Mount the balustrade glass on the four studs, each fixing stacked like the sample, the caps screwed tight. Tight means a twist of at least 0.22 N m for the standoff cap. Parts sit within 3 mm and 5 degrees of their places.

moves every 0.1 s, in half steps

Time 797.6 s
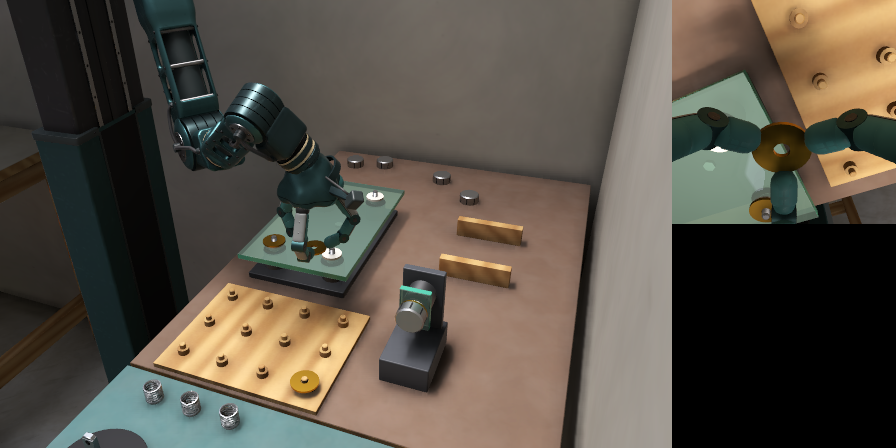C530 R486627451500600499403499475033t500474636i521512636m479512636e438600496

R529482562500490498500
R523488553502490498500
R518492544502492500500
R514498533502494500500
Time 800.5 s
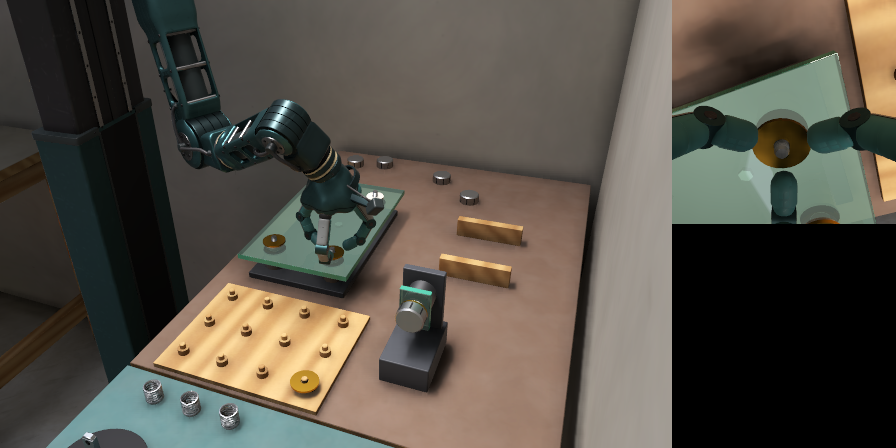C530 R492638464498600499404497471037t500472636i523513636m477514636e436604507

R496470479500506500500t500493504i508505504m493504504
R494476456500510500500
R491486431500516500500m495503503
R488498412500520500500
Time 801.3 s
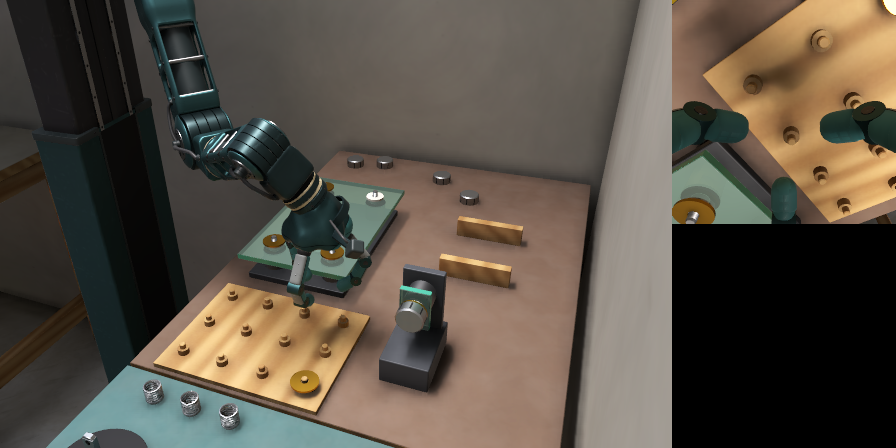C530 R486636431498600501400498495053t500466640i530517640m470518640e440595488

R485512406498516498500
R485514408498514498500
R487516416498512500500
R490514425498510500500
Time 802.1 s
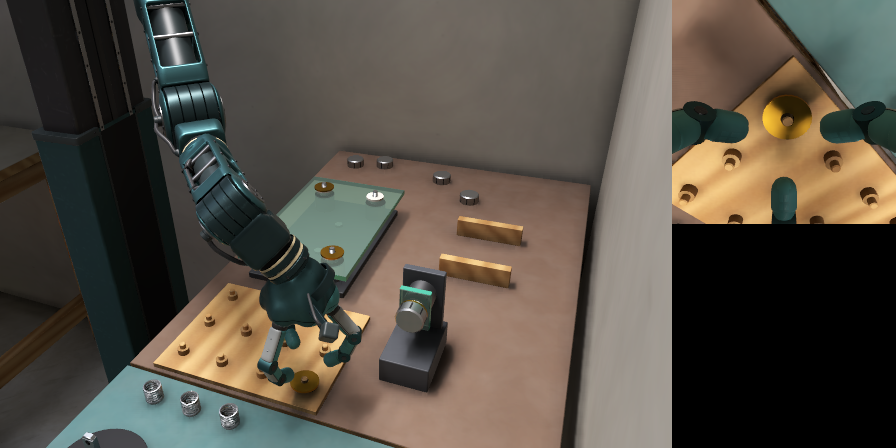C530 R482642401500600500400500510053t500466640i530517640m470518640e442577465

R500508490
hold
hold
hold
R500518502t500506496i496498496m504497496
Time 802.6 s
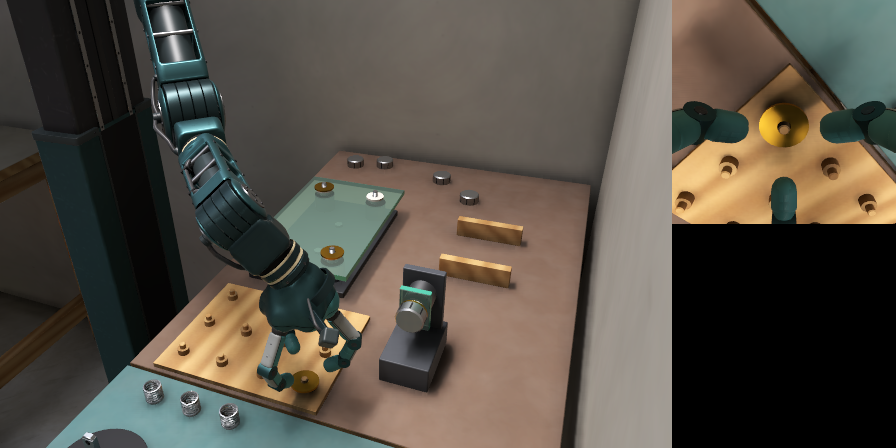C530 R482643400500600500400500509053t500466640i530517640m470518640e442575464

R498536502
R500536502t500504497i496498497
R500524500i497498499m503498499
R500514500i496498500m504497500
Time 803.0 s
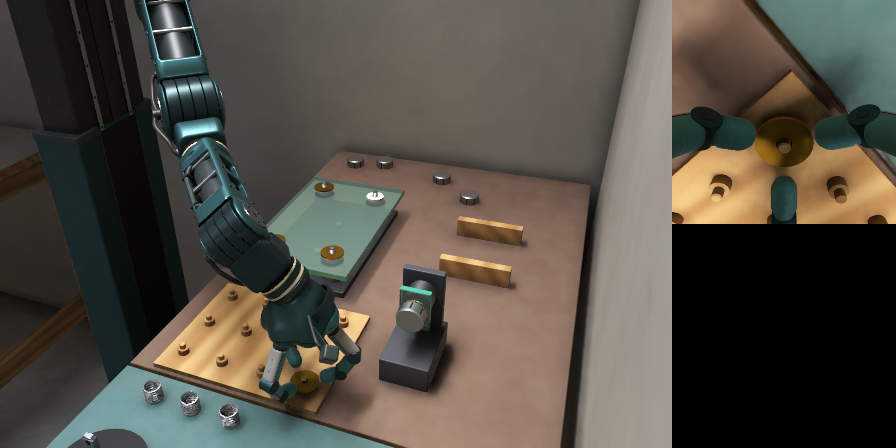C530 R482649401500600500400500509043t500471637i526515636m474515636e443573462

R500506500i496498500
R500502500t500501500i496498500m504498500
Rt500506500i496498500m504497500
Rt500505500i496498500m504497500
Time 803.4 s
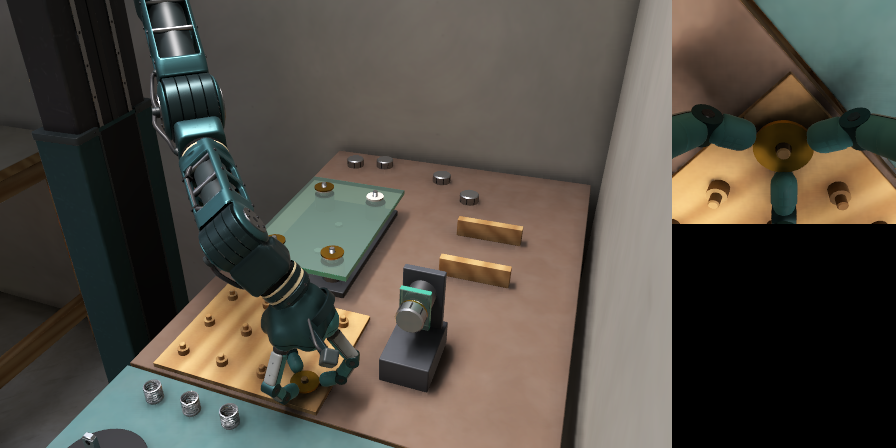C530 R482650401500600500400500509035t500472637i522512636m478513636e443573462

Rt500505500i496498500m504497500
R500502500t500500499i499499499m502499499
Rt500502498i496498497m504498497
Ri495497497m505497497
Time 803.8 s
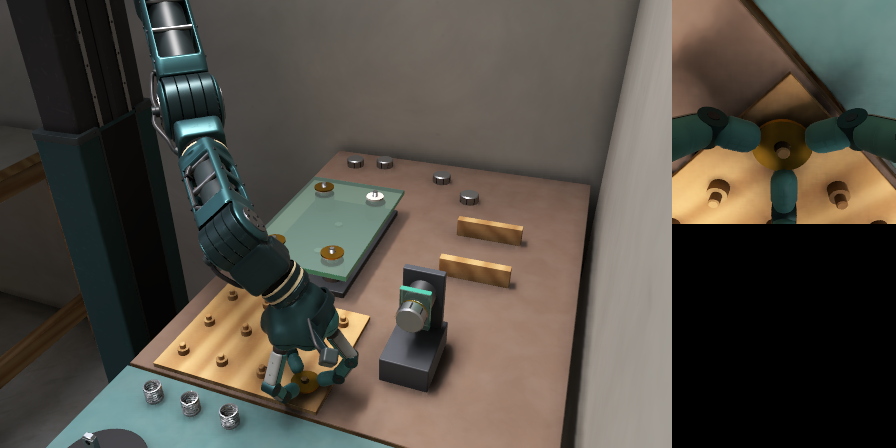C530 R482650401500600500400500509033t500474636i521512637m479512637e443572461

R502498500
R502482502t500503498i495497497m505497497
R504464509t500504498i494496496m506497496
R511462537500496500500i493496496m507496496
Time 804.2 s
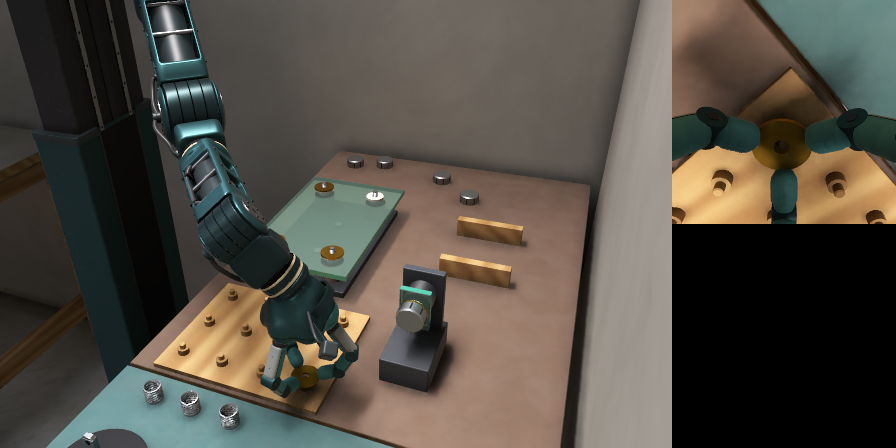C530 R482647401500600500400500509033t500474636i521512637m480512636e442576464

R518468568500490500500t500505498
R522474590500486500500
R525476596502484500500
R526478599502482500500
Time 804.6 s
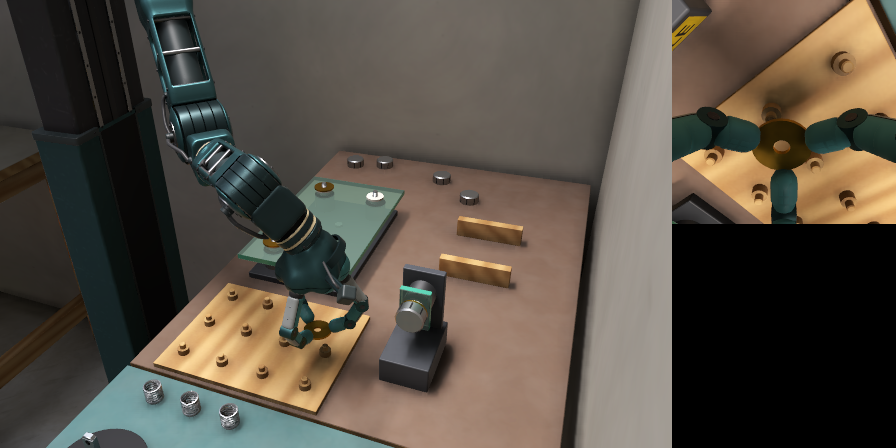C530 R487640419500600499400500500032t500474637i521512637m480512636e441590479

R528478599502482500500
R528480601502480500500
R528480601502480500500
R528480601502478500500
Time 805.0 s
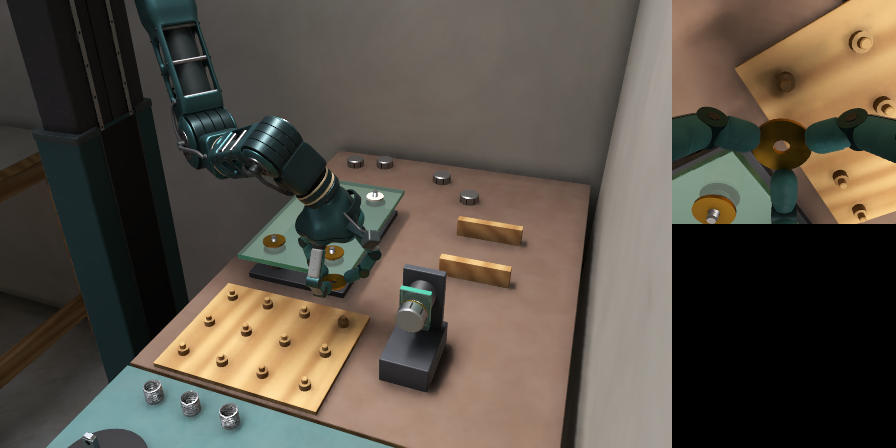C530 R493635441500600500401500485032t500474637i521512637m480512636e441597492

R528482599502476500500
R526482599502476500500
R526482599500476500500
R527482597500474500500
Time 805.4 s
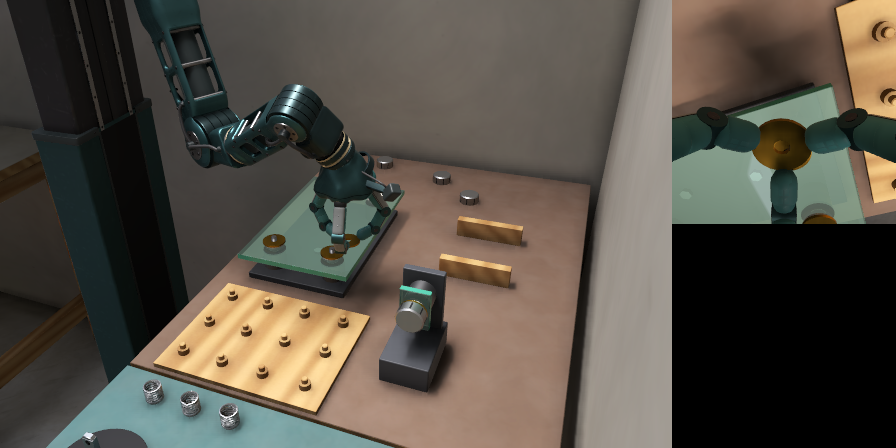C530 R499631463500600499406500467032t500474637i521512637m480512636e442601502

R528484599502472500500
R528484601502470500500
R528484599502470500500
R527486597502470500500
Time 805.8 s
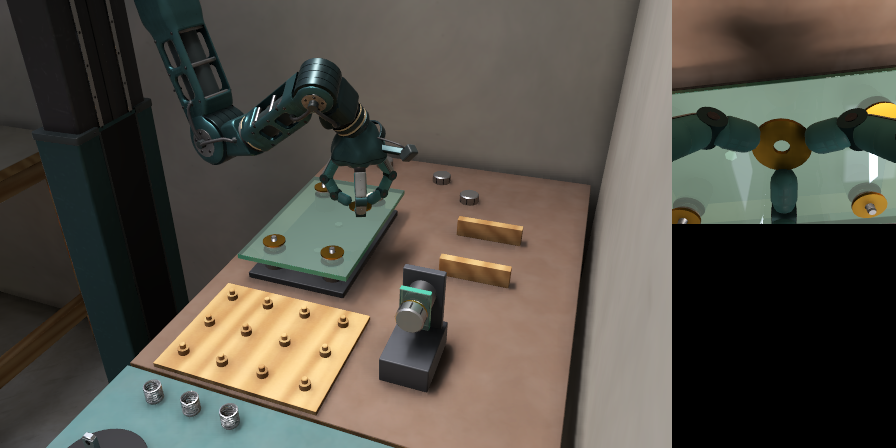C530 R505627485500600499415500447032t500474637i521512637m480512636e443602509

R525488594502470500500
R524488588502472498500
R523490582502474500500
R520492567500480500500
